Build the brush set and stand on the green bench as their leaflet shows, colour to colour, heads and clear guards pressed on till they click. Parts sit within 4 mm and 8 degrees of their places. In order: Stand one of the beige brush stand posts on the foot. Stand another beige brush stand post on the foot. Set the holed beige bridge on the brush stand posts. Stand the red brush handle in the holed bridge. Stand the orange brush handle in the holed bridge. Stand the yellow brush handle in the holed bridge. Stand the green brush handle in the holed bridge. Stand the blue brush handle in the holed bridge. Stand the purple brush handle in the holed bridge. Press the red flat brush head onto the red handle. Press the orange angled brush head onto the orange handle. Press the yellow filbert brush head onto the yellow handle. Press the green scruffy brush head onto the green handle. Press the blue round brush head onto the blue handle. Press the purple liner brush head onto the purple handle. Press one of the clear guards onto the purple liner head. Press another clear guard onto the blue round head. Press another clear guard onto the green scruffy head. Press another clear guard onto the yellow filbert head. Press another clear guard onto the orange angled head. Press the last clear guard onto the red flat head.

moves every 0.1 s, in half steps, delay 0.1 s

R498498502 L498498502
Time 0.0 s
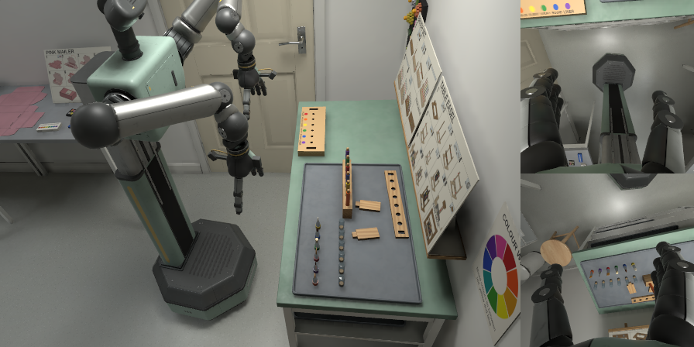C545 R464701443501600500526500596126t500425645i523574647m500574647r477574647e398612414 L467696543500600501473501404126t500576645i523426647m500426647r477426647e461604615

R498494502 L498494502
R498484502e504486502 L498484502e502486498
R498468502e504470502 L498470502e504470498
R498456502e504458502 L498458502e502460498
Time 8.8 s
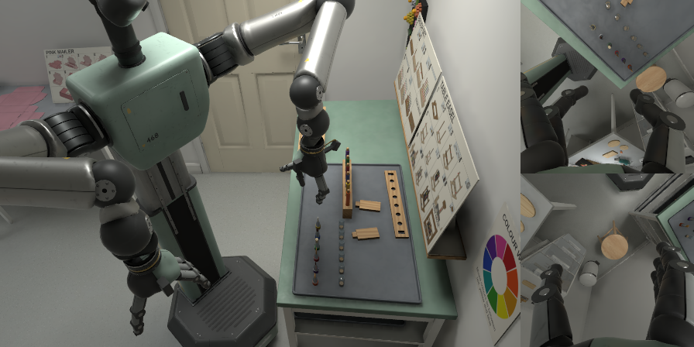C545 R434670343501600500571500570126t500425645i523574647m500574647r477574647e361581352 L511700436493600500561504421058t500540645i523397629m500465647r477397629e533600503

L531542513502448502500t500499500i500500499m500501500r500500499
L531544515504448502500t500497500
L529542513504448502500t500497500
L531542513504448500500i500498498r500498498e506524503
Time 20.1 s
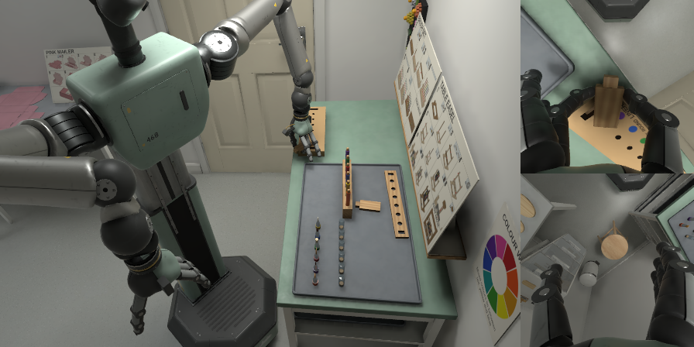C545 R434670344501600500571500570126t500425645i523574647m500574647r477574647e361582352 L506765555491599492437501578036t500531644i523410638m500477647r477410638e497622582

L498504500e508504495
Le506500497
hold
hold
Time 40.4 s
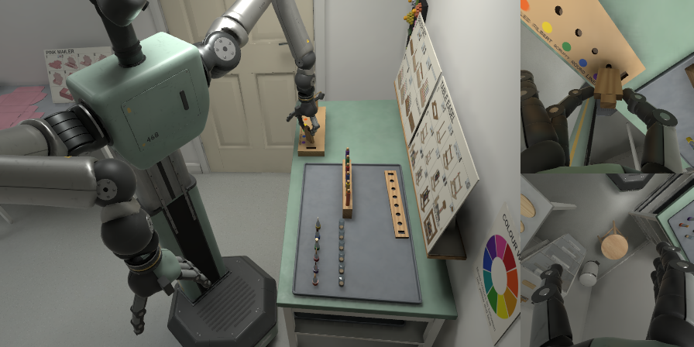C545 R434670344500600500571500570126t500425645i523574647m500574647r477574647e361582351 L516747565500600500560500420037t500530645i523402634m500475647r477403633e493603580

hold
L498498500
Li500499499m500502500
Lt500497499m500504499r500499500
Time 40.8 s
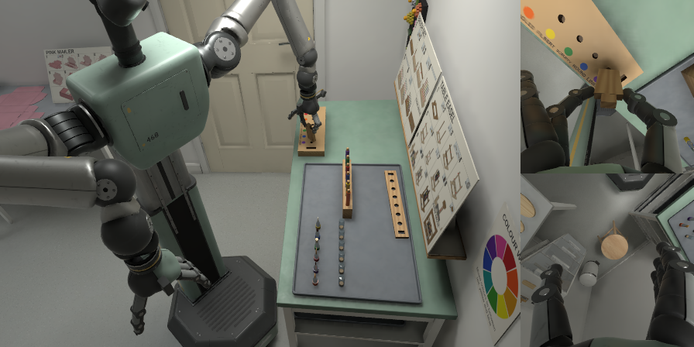C545 R434670344500600500571500570126t500425645i523574647m500574647r477574647e361582351 L517746565500600500560500420037t500530645i523402634m500475646r477403633e493603580

L497498494502492496500t500494498i500501501m500509498r500502501
L495496488505480494500t500491498i500505504m500514496r500506505
L494496477507464491500t500490497i500506505m500515495r500506505
L493498467511452487500i500506504m500515495r500507505
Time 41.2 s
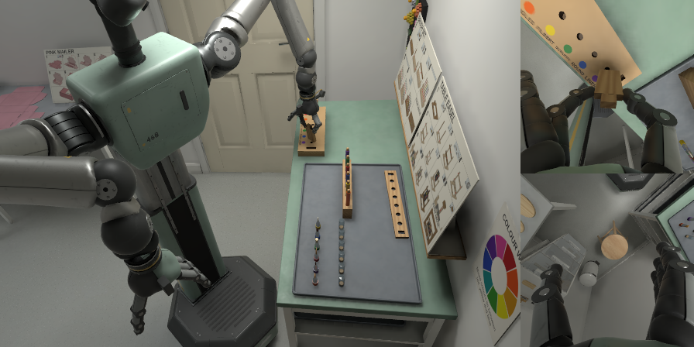C545 R434670344500600500571500570126t500425645i523574647m500574647r477574647e361582352 L517746563503600503568500427034t500528645i523404635m500477646r477405636e493603580

L491498461513444485500i500505503
L491498461514442483500t500490498i500504503e514530501
L491500461512442483500i500506504r500505503
L493502465511446485500
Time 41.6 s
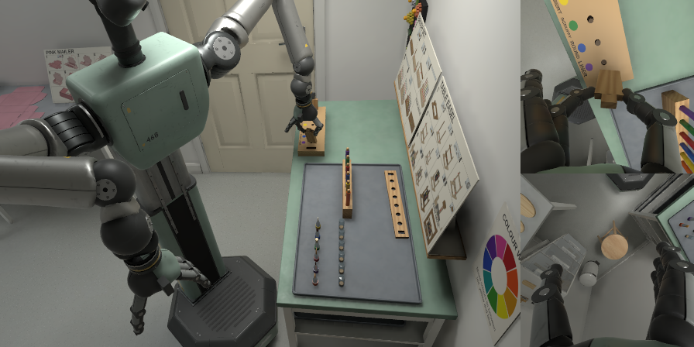C545 R434670344501600500571500570126t500425645i523574647m500574647r477574647e362581351 L516746555511598515592496461033t500528645i523410639m500477646r477412640e496609580

L494506473509460489500i500502501r500505503
L495506484505474492500
L497504492i500501500
L496500498502496500500
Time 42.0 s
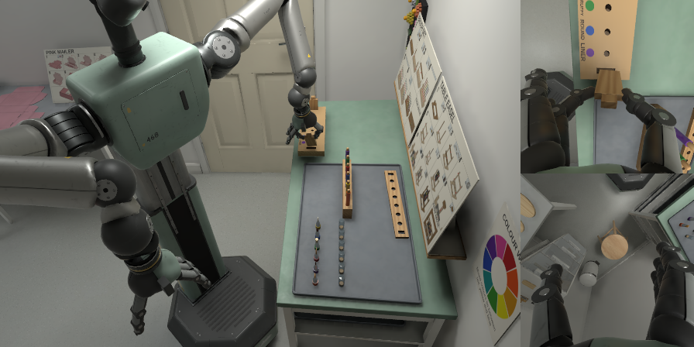C545 R434670344500600500571500570126t500425645i523574647m500574647r477574647e361581351 L515747550513596523599490487032t500527645i523414642m500477646r477416643e501615577

Li500503502r500501500
Li500504502
L498500502r500502501
L497508506i500501500m500514496r500503501
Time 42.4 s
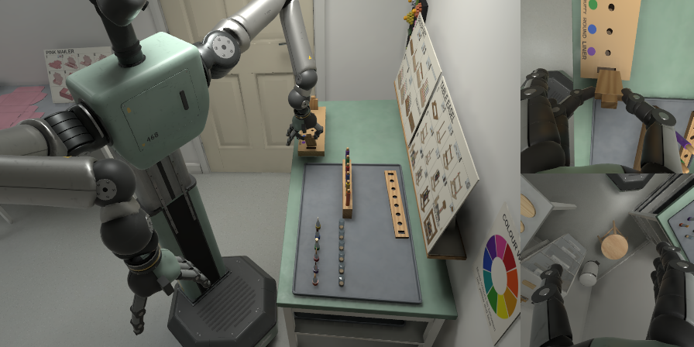C545 R434670344501600500571500570126t500425645i523574647m500574647r477574647e361581351 L515747550512596524599491487032t500527645i523418644m500477646r477418643e502615577

L495514510502498502500i500502500
L495516508
L498512502500498500500i500503501r500502501
L496506500496498502500
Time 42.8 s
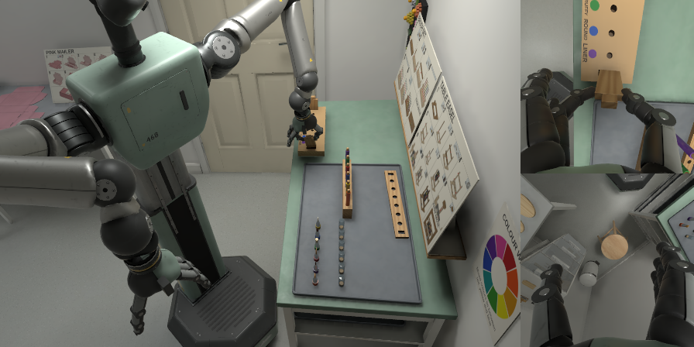C545 R434670344501600500571500570126t500425645i523574647m500574647r477574647e361581351 L515751552511596525599492488032t500527645i523421644m500478646r477421644e504618576

L494502501492500501500
L494498503490502501500
L494496503488500503500
L496498504486500505500
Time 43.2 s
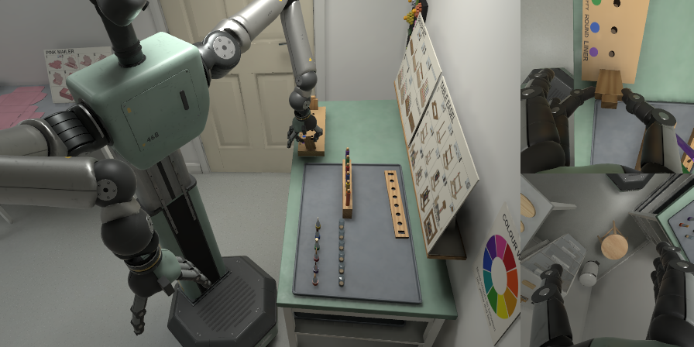C545 R434670344500600500571500570126t500425645i523574647m500574647r477574647e361581351 L514751552509598519599493489032t500527645i523422645m500478646r477422645e501614578

L499498508485502507500
L501498510485502507500
L503498510483500507500
L503498510483500509500
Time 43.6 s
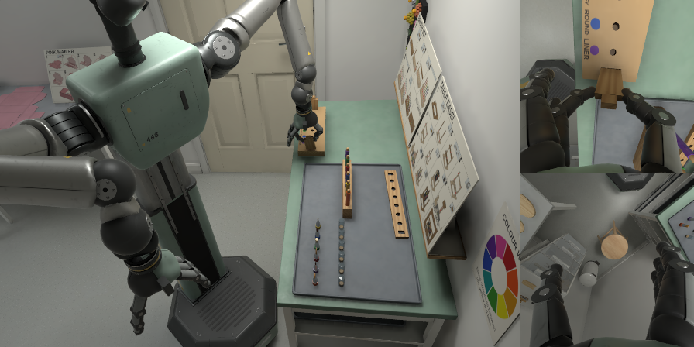C545 R434670344500600500571500570126t500425645i523574647m500574647r477574647e361581351 L515751553505600508599496489032t500527645i523422645m500478646r477422645e498611579

L503498512485502509500
L501498510483502509500
L501498508483500507500
L501500510488500505500
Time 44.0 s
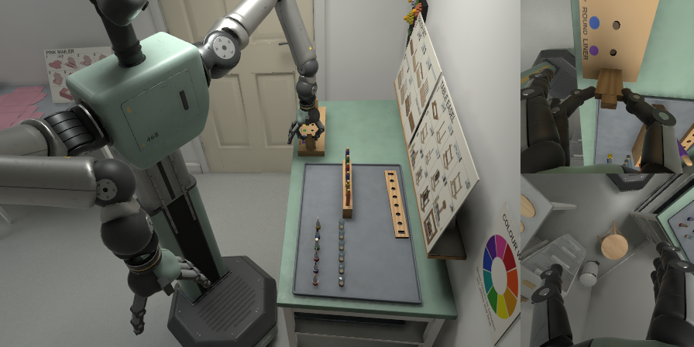C545 R434670344501600500571500570126t500425645i523574647m500574647r477574647e361581351 L516751555498600496599501489032t500527645i523422645m500478646r477422645e496609580

L501500510490500503500
L499502508490500501500e494504505
L499502510492500501500
L499506506
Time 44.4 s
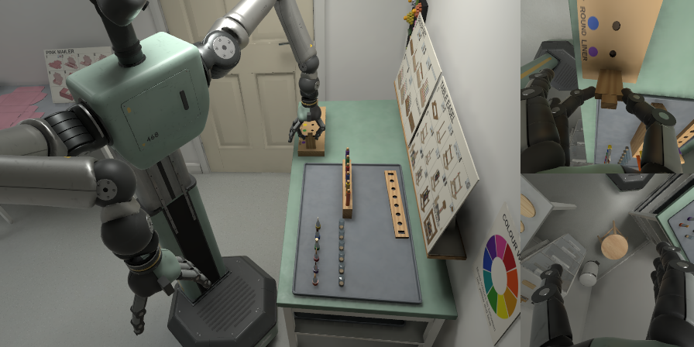C545 R434670344501600500571500570126t500425645i523574647m500574647r477574647e361581351 L516752557496599488599502488032t500527645i523422645m500478646r477422645e495609580

L498508504
L498510502502500500500
L498510500504500498500
hold
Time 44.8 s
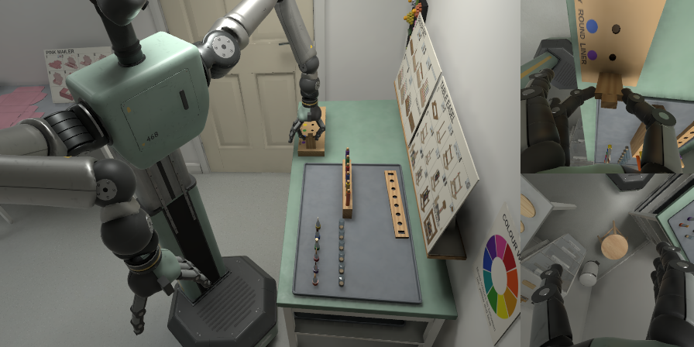C545 R434670344501600500571500570126t500425645i523574647m500574647r477574647e361581351 L517754558496599488599503488032t500527645i523422645m500478646r477422645e497611580

hold
hold
Lt500493498m500511497
L498498502t500497499m500504499
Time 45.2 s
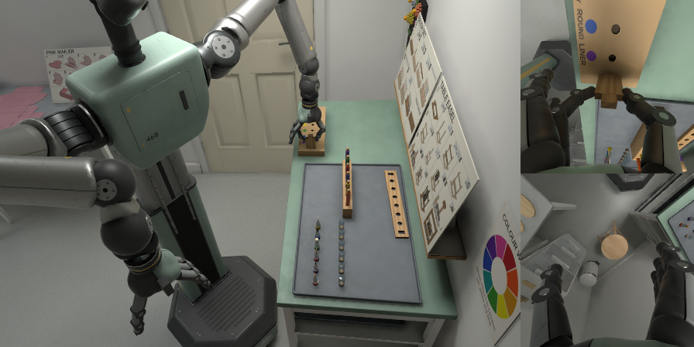C545 R434670344501600500571500570126t500425645i523574647m500574647r477574647e361581351 L517755558496599488599502488033t500528645i523422645m500477646r477422645e497611580

Lt500499500m500500499
L496496500t500499500m500499500
L496496500t500501500
L496494500
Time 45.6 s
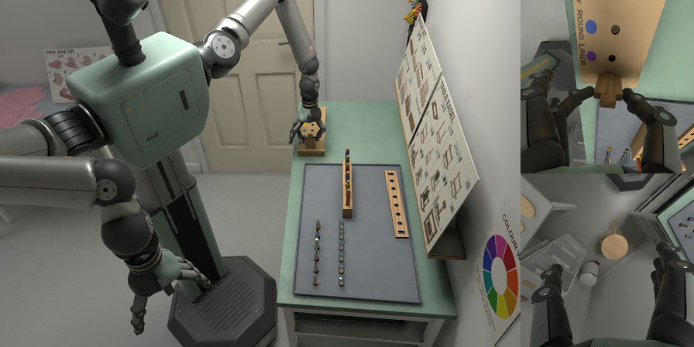C545 R434670344500600500571500570126t500425645i523574647m500574647r477574647e361581351 L517754558496599488599502488037t500529645i523422645m500474647r477422645e496611580

L498480502t500503500m500499500
L500464500500498500500t500506500i500492496m500493500r500492496
L505448494500492502500t500511499i500486493m500488499r500486492
L511444487502482502500t500511500i500486492m500487500r500486492
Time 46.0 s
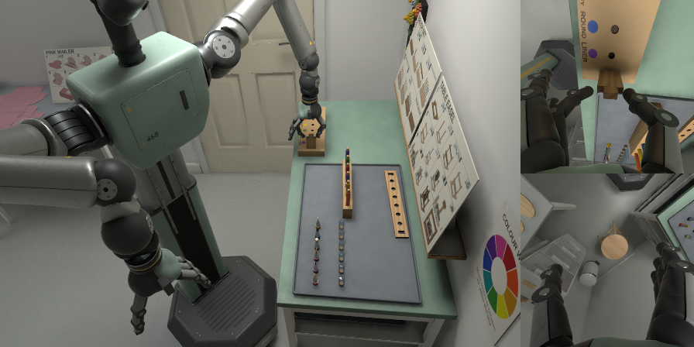C545 R434670344500600499571500570126t500425645i523574647m500574647r477574647e361581351 L517747558496599488600503491049t500535645i523415641m500469647r477416642e493606581

L525464470502464502500t500511500i500487491m500488500r500487491
L536492455504448504500t500511500i500489491m500489500r500489492e510524501
L543506448503438506500t500509500i500491493m500491500r500491493e522540498
L547510444503434506500t500505500r500494495
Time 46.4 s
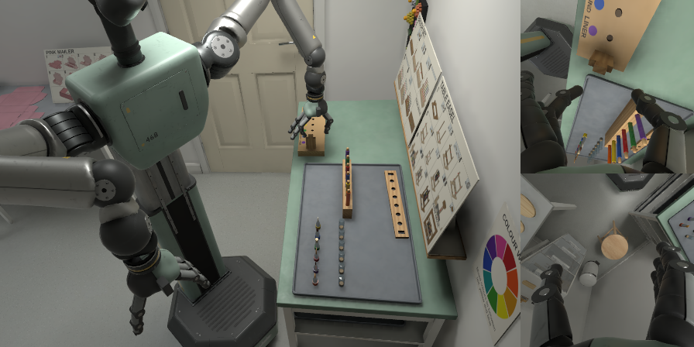C545 R434670344501600500571500570126t500425645i523574647m500574647r477574647e361582352 L525744549497599490596506527075t500547645i523400631m500455647r477401632e494609581

L545510444504434504500
L543508444504434504500t500501500m500499500
L541504443504434504500r500499499
L543500444504434504500
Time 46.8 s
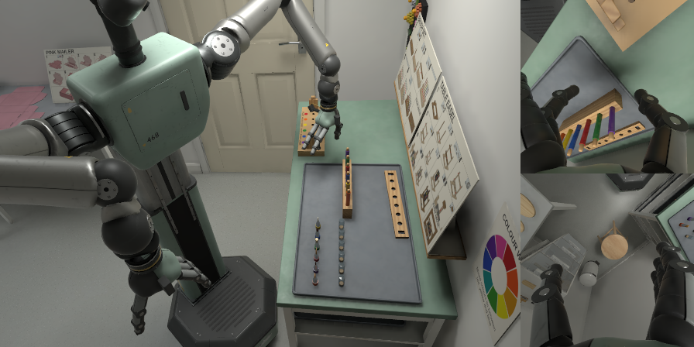C545 R434670344500600500571500570126t500425645i523574647m500574647r477574647e361582352 L535746536497600491570508571079t500549645i523398629m500452647r477398629e502617578

L543492446504434504500
L543480444504432502500
L545460442504432502500
L545446444504434502500
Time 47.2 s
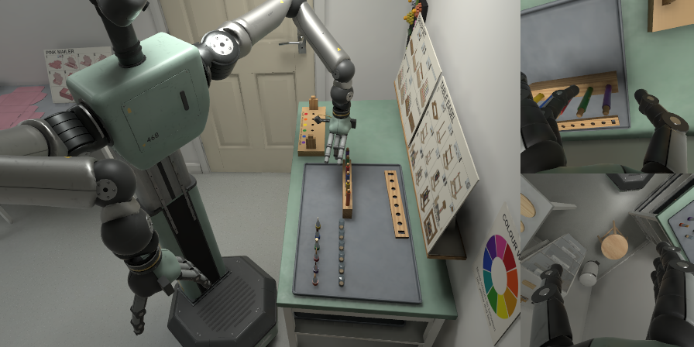C545 R434670344500600500571500570126t500425645i523574647m500574647r477574647e361582352 L545742524499600493526507596079t500549645i523398629m500452647r477398629e508623573

L543454444504434502500
L543472442502432502500
L543496444502432502500
L543518444502434502500
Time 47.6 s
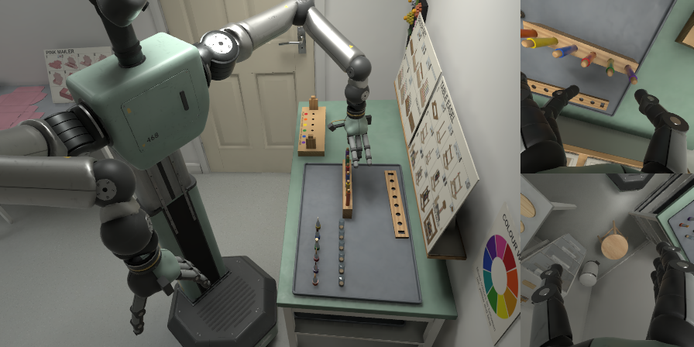C545 R434670344501600500571500570126t500425645i523574647m500574647r477574647e361582352 L556736511500600495475504597079t500549645i523398629m500452647r477398629e515629566

L541538445502438502500
L538550451502440500500
L538562451502440500500e540544431
L538566451502442500500
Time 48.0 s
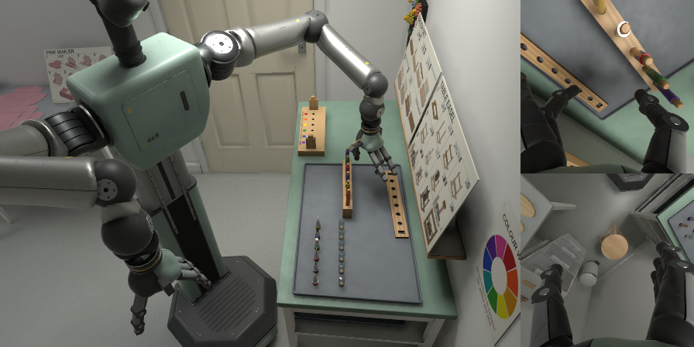C545 R434670344500600499571500570126t500425645i523574647m500574647r477574647e361581352 L565747500499600497434502575079t500549645i523398629m500452647r477398629e524639553

L543556446502438498500
L541546445502434498500
L541538445502436498500
L539536449502440498500
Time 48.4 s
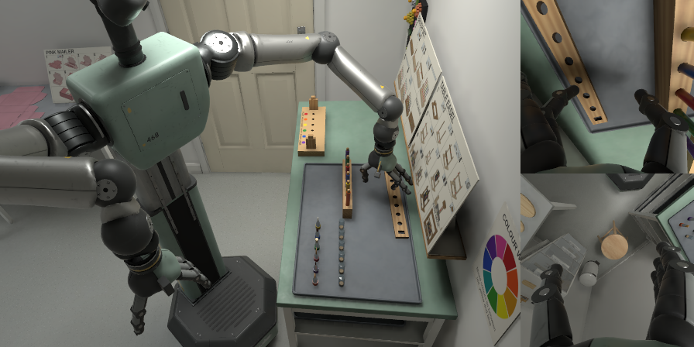C545 R434670344501600500571500570126t500425645i523574647m500574647r477574647e361581351 L575758488500600499406501535079t500549645i523398629m500452647r477398629e530650535

L530532460500454498500
L516526477500472498500
L507512491500486496500
hold
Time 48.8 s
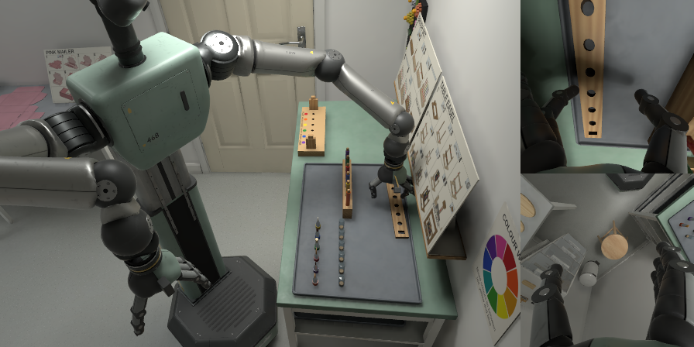C545 R434670343500600500571500570126t500425645i523574647m500574647r477574647e361581352 L580764481501600500401501511079t500549645i523398629m500452647r477398629e531656525

hold
L496498502500500500500
hold
Lt500502500m500498500
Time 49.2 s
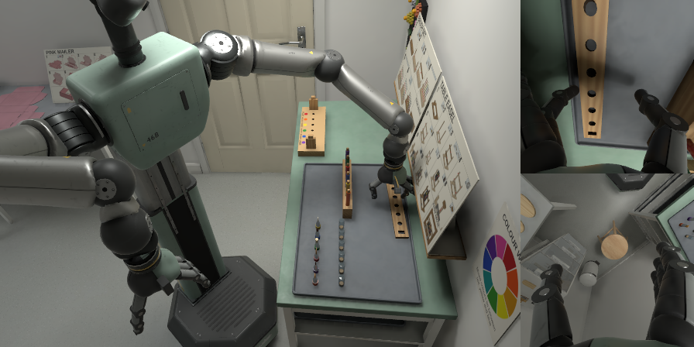C545 R434670344501600500571500570126t500425645i523574647m500574647r477574647e361581352 L580764481502600500401502511079t500549645i523398629m500452647r477398629e531656525

L498500500t500506500m500495500
L498502502t500509500m500492500
L496504502t500511500m500490500
L496504502t500509500m500491500
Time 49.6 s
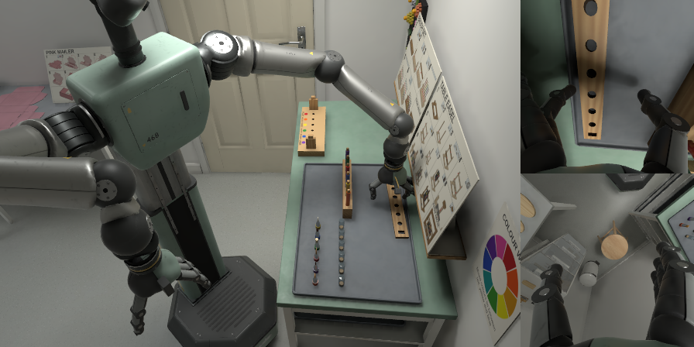C545 R434670344500600500571500570126t500425645i523574647m500574647r477574647e361581352 L580765482502600500401502511095t500557645i523398629m500445647r477398629e531656525

L496504502
L498504502
L498506502
L498506502
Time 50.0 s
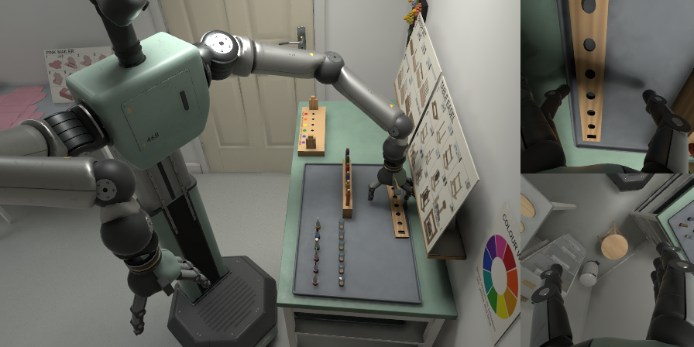C545 R434670344501600500571500570126t500425645i523574647m500574647r477574647e361581352 L580767482501600500401501511105t500562645i523398629m500439647r477398629e531657524

L498510502
L498516502
L496518502
L496516502
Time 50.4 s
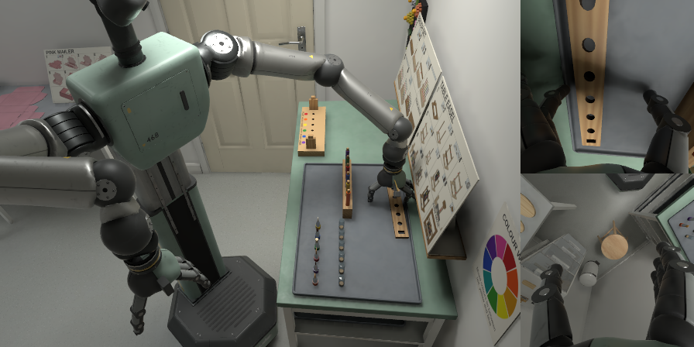C545 R433670344501600500571500570126t500425645i523574647m500574647r477574647e361581351 L580769482503600500401503510106t500562645i523398629m500439646r477398629e531658524

L496516502
Lm500501501
hold
hold
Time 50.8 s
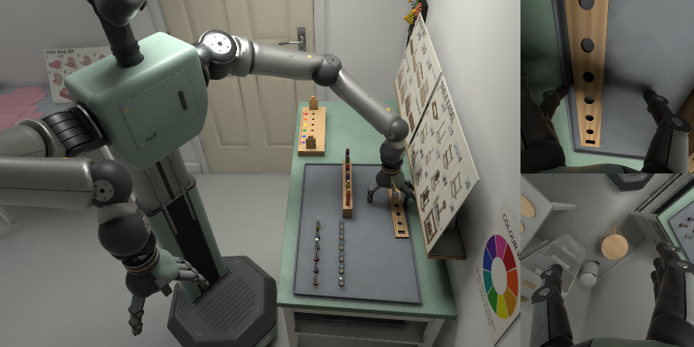C545 R433670343501600500571500570126t500425645i523574647m500574647r477574647e361581351 L580770482505600500401505510106t500562645i523398629m500438646r477398629e530659524

Lt500498500m500504501
Lt500495500m500507501
Lt500492500m500511501
Lt500490500m500514502
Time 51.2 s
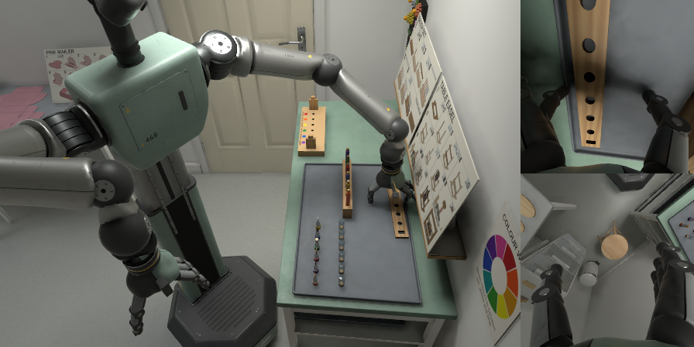C545 R433670343501600500571500570126t500425645i523574647m500574647r477574647e361581351 L580770482505600499401505510101t500558645i523398629m500440645r477398629e530659524

Lt500492500m500516502
Lt500494500m500517502
L492512503t500495500
Lt500495500
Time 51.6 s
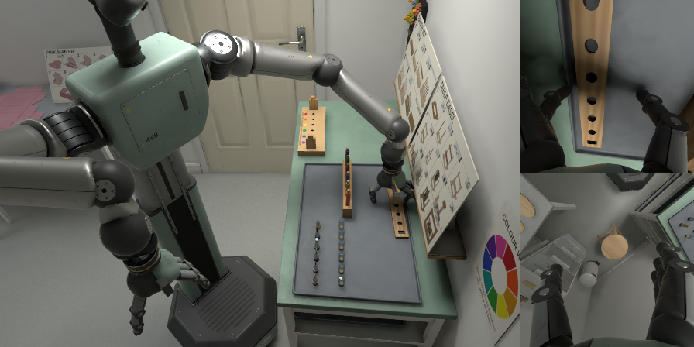C545 R433670343501600500571500570126t500425645i523574647m500574647r477574647e361581351 L581770482505600499401505510091t500551645i523398629m500442645r477398629e530659524

Lt500495500m500517502
Lt500495500
Lt500495500
Lt500495500
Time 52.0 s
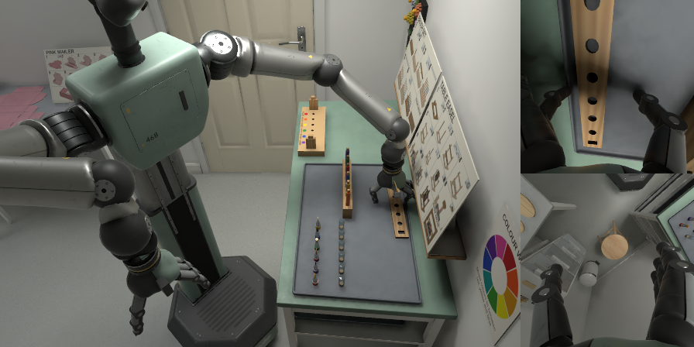C545 R433670343501600500571500570126t500425645i523574647m500574647r477574647e361581351 L581770482505600499401505510085t500545645i523398629m500442645r477398629e530659524

hold
Lt500496500
Lm500505502
Lt500497500
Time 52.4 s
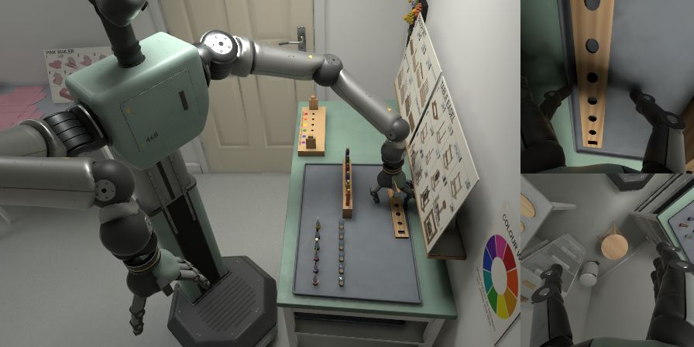C545 R433670343501600500571500570126t500425645i523574647m500574647r477574647e361581351 L581770482505600499401505510082t500541645i523398629m500442645r477398629e530659524

Lt500497500m500505502
Lm500505502
Lt500497500m500505502
Lt500496500
Lm500505502
Lt500499499m500508502
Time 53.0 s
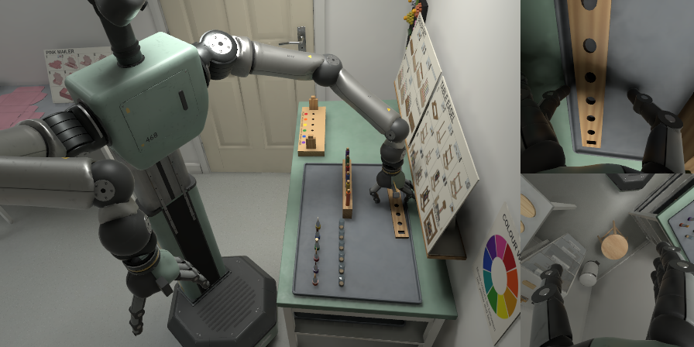C545 R433670343501600500571500570126t500425645i523574647m500574647r477574647e361581351 L580770482505600499401505510079t500536645i523398629m500440645r477398629e530659524

Lt500496499i500502502m500514502r500502502
Lt500493498i500506505m500520502r500504504
Lt500491498i500506505m500523502r500506505
Lt500492499i500506505m500524502r500506505
Lt500494499i500506505m500524501r500506505
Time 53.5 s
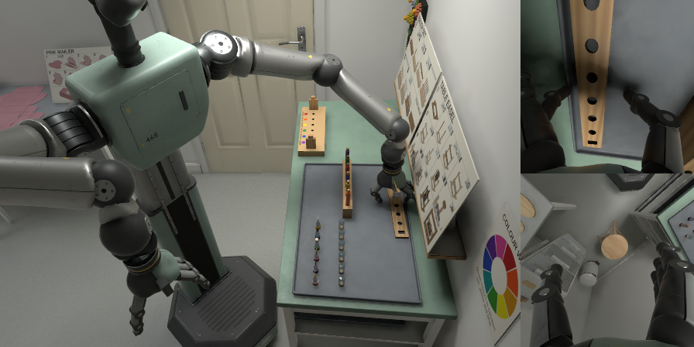C545 R434670343501600500571500570126t500425645i523574647m500574647r477574647e361581351 L581770482505600499401505510069t500530643i523403634m500443645r477402633e530659524

Lt500496500i500507505m500524501r500507505
Li500507505m500524501r500507505
Lm500524501r500507504
Li500504502m500524501r500507504
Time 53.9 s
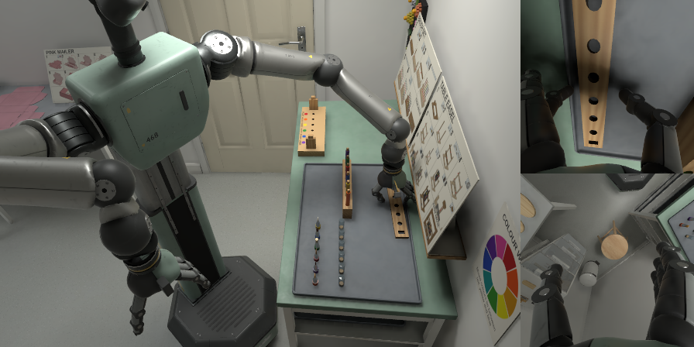C545 R434670343501600500571500570126t500425645i523574647m500574647r477574647e361581351 L581770482505600499401506510062t500525643i523410640m500445645r477410639e530659524

Li500502501r500507504
Li500502501m500524501r500507504
Li500504502m500524500
hold
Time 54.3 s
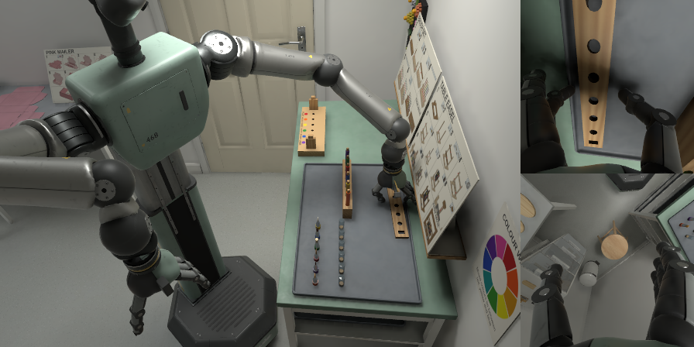C545 R433670343501600500571500570126t500425645i523574647m500574647r477574647e361581351 L581770482506600499401506510060t500525643i523414641m500447645r477418644e530659524

Li500504502r500502501
Li500503502m500521500
Li500503501m500517500
Lt500510502i500480486m500510502r500477484
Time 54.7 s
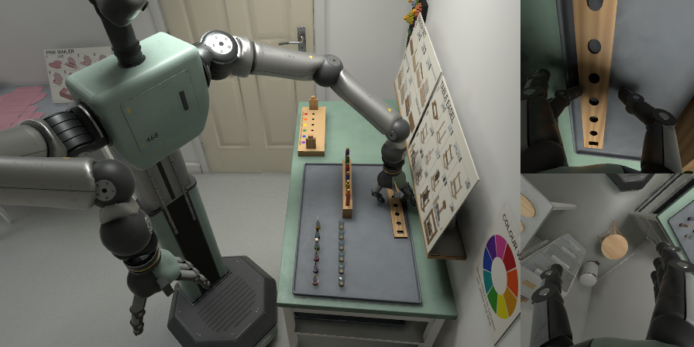C545 R434670343501600500571500570126t500425645i523574647m500574647r477574647e361581351 L581770482504600499401504510049t500525643i523418644m500458645r477420645e530659524

Lm500510502r500479486
Li500484488m500510502r500483488
Lt500504500i500493494m500512502r500493494
Lm500514501
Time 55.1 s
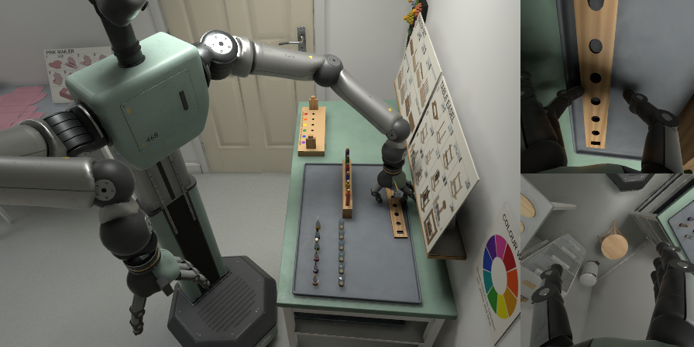C545 R433670344501600500571500570126t500425645i523574647m500574647r477574647e361581351 L581770482504600499401504510056t500533645i523400631m500460646r477400631e530659524

Lt500498500m500505501
Lt500495500m500506500
hold
Lt500495500m500505501
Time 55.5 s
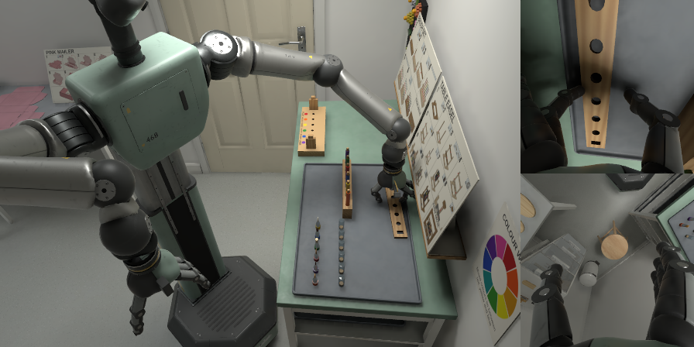C545 R434670343501600500571500570126t500425645i523574647m500574647r477574647e361581351 L581770482504600499401504510054t500532645i523397629m500460646r477398629e530659524

Lt500495500m500505501
Lt500495500
Lt500495500
Lt500495500m500501501
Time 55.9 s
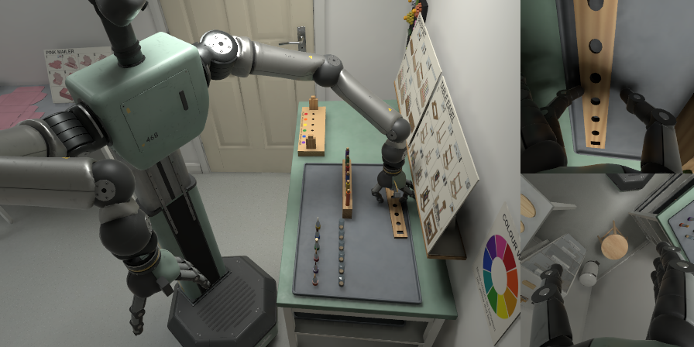C545 R433670343501600500571500570126t500425645i523574647m500574647r477574647e361581351 L581770482504600499401504510049t500526645i523397629m500460646r477398629e530659524

Lt500495500
Lt500495500m500501501
Lt500495500m500501501
Lt500495500m500501501
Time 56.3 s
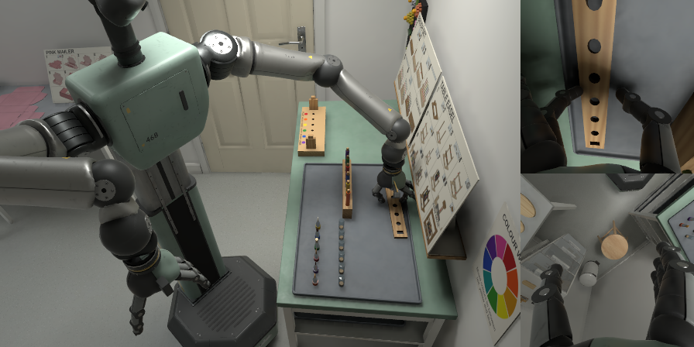C545 R433670343501600500571500570126t500425645i523574647m500574647r477574647e361581351 L581770482504600499401504510044t500520645i523397629m500458645r477398629e530659524

Lt500495500m500501501
Lt500495500m500501501
Lt500495500
Lt500495500
